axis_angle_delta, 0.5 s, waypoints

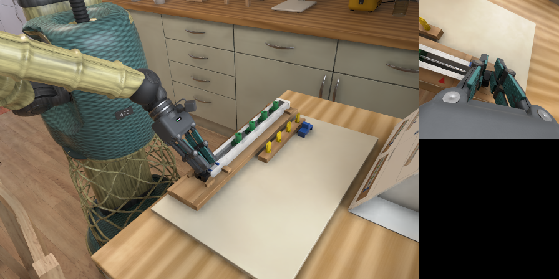R 589 38 95, 64 22 -74, 33 -94 0, 17. Base. Camera 1089 -270 587, -67 45 -59, 60 79 -8

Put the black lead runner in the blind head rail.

position: -0.3 1.0 0.0; rotation: 0.88 0.47 0.00 0.5; gripper: 0.7
base: 0.0 0.0 0.0
